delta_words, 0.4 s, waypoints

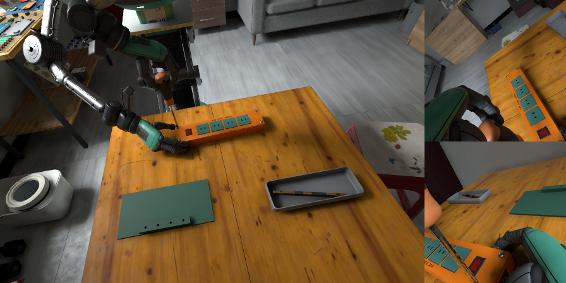R -161 532 477, 76 55 34, 40 1 -92, 68, tips 15 7 124, 23 92 125, 6 90 125, -10 43 56, -22 42 51. L -168 338 495, 1 100 5, -96 2 -29, 24, tips 16 -27 124, 23 -65 125, 6 -67 126, -10 -43 56, -21 -38 54. Base. Camera 1237, -8 77 64, 99 10 0

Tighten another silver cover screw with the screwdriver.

R down 1 near 1 tipaway 0 close 14t501529496i500484500m500485498r500499500l501499501 L down 4 tipaway 0 close 15t501473491i498512496m500515494r501501500l501500500 B500500500
